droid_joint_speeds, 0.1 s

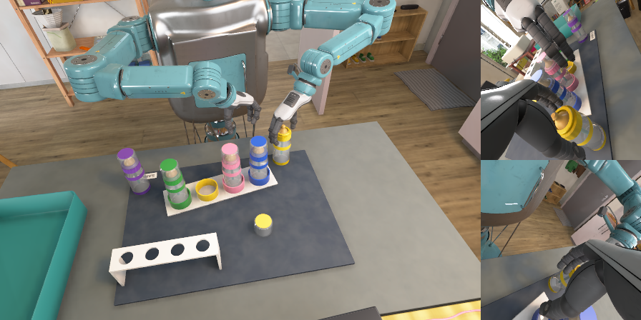R joints 106 25 -94 101 121 -60 -47, 401 11 182, 0 0 -100, -43 90 0, 63, tips 15 7 124, 21 86 125, 4 86 125. L joints 108 59 -106 129 80 -44 13, 421 140 131, 0 0 -100, -50 87 0, 77, tips 16 -1 125, 21 -94 126, 4 -92 126. Torso joints 258. Base. Camera 1061 -136 734, -68 14 -72, 25 97 -5

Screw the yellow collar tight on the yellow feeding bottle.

[0.00, 0.00, 0.00, 0.00, 0.00, 0.00, 0.00, 0.34, 0.000, 0.000, 0.000, 0.000, 0.000, 0.000, 0.000, 0.000, 0.000, 0.04, 0.01, 0.02, 0.01, 0.06, -0.03, -0.01, 0.20, 0.000, 0.000, 0.000, 0.000, 0.000, 0.000, 0.000, 0.000, 0.000, 0.001, 0.000, 0.000, 0.00]
